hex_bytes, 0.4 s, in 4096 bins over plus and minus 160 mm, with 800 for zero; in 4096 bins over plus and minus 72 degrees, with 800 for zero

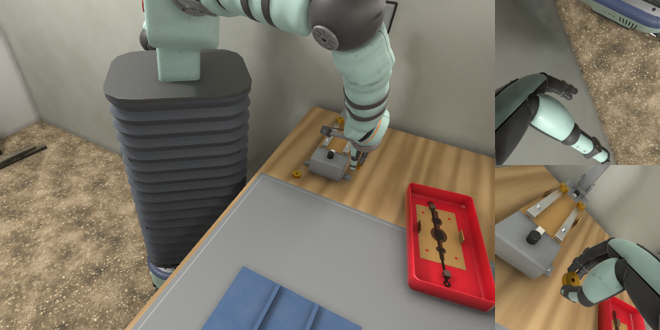R 293 519 638, 0 100 1, 59 -1 81, 17, tips 13 25 104, 20 55 105, 6 55 105. L -321 866 1252, -72 67 18, -69 -71 -13, 81, tips 13 10 103, 18 -89 104, 3 -89 105. Base. Camera 1366, 2 64 77, 100 -3 0

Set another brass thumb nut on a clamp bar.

83F89C7667FF7EF5ABF91800800800800800800800800800800800800800800800000800800800800800800800800800800800800
